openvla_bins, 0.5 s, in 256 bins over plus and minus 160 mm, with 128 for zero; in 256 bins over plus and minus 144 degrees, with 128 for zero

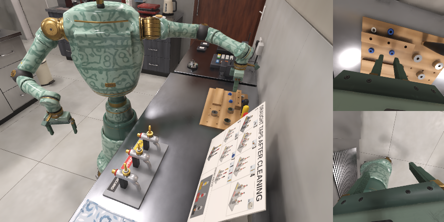R -551 112 1039, -2 79 61, -99 5 -10, 110. L 392 -132 1105, 1 80 60, -31 58 -76, 29. Base. Camera 1561, 2 -79 -61

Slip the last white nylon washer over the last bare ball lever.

128 128 128 128 128 128 255 186 139 172 127 129 127 67 128 128 128
